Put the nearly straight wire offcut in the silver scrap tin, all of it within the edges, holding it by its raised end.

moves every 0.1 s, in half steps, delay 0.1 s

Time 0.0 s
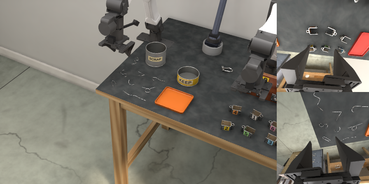C541 R474733583501600500586499450075 L602732509499600500587501451075

hold
R499502496500504500500
R501504490500512500493
R501508480500524500500
R503514468500540500494
R503518459500550500500
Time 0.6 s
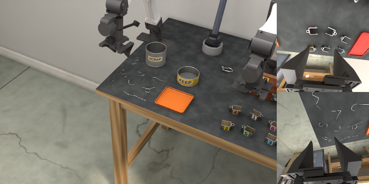C541 R474734582501600500584499446063 L602732509499600500587501451075

R504522454500558500496
R507522450499562502500
R510522449499566502495
R508522448499566502500
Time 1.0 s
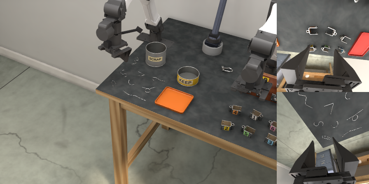C541 R475737576501600501569499428054 L602732509499600500587501451075

R506520450499568502496
R503520451499568502500
R503520451499566502495
R503520451501566502500
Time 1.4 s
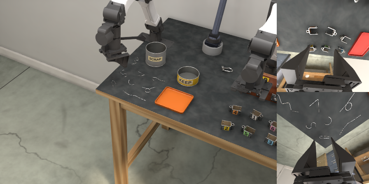C541 R476739570501600500545500411045 L602732509499600500587501451075

R504520449501566502496
R504522449501566502500
R505522452499568502495
R503524451499568502500
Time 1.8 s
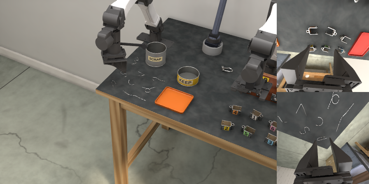C541 R477742563501600501519501402036 L602732509499600500587501451075

R502524449499568502496
R500528446499566502500
R500528446499566502500
R500532448499566502500
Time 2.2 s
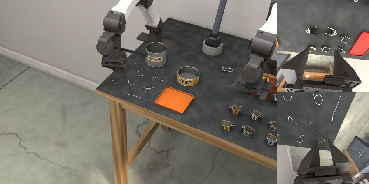C541 R478746557502600501490501401032 L602732509499600500587501451075

R497538449499564502500
R496540455499556502500
R496536462499546502500
R497528472499532502500
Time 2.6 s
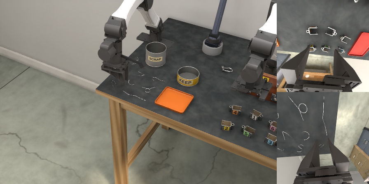C541 R478751551502600502464502407032 L602732509499600500587501451075

hold
hold
hold
hold
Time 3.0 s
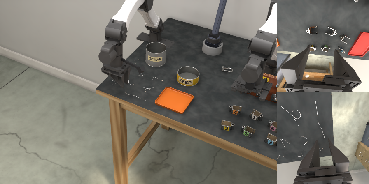C541 R478753548502600501455502411032 L602732509499600500587501451075

R499508498
R499512496499500502500
R499520496499496502500
R498528493499492502500
R497538489498488501500
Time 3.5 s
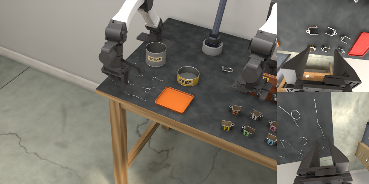C541 R478753548501600501454502411032 L602732509499600500587501451075

R497544487498484501500
R497544487498482501500
R497540487496484501500
R497532489495486503500
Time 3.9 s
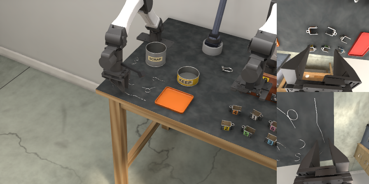C541 R478759547502600501459502409032 L602732509499600500587501451075

R496524491
R498516491498492501500
R498510493
hold
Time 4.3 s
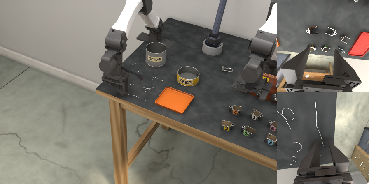C541 R478762547501600500463501407032 L602732509499600500587501451075

R499506496499496502468
hold
R498506493498498501500
hold
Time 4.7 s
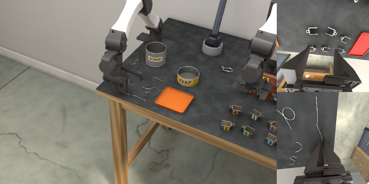C541 R478763547501600501464501407000 L602732509499600500587501451075

R497504497
R496498499
R498490499
R498474499
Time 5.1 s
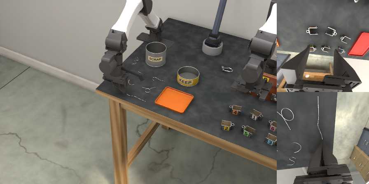C541 R478763546501600500464500407000 L602732509499600500587501451075

R499454502500500500500
R502430509500500500500
R505412518501502498500
R510400530501502498500
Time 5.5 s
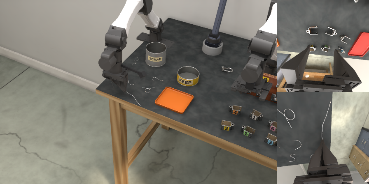C541 R477758545500600498464498407000 L602732509499600500587501451075

R515402544
R518412548503500497500
R518428548504500495500
R516446540
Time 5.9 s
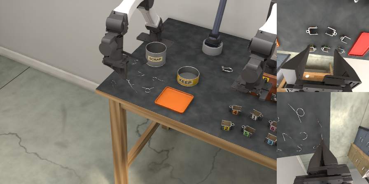C541 R478742549499600496463496407000 L602732509499600500587501451075

R513462528
R509476519
hold
hold
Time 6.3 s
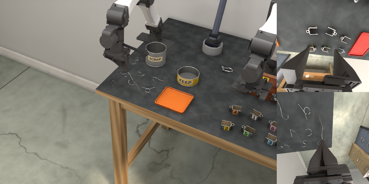C541 R479737553501600497463498407000 L602732509499600500587501451075

hold
hold
hold
hold
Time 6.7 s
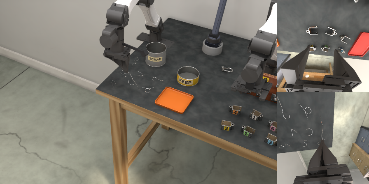C541 R480737553501600498463498407000 L602732509499600500587501451075

hold
hold
hold
hold
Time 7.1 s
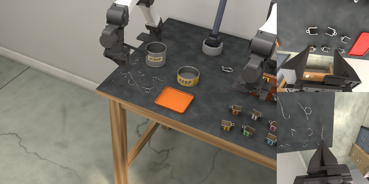C541 R480737553501600498463498407000 L602732509499600500587501451075

hold
hold
hold
hold
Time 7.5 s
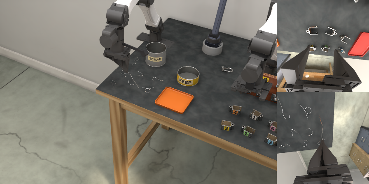C541 R480737553501600498463498407000 L602732509499600500587501451075

hold
hold
hold
hold
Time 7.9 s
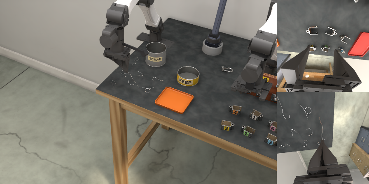C541 R480737553501600498463498407000 L602732509499600500587501451075

hold
hold
hold
hold
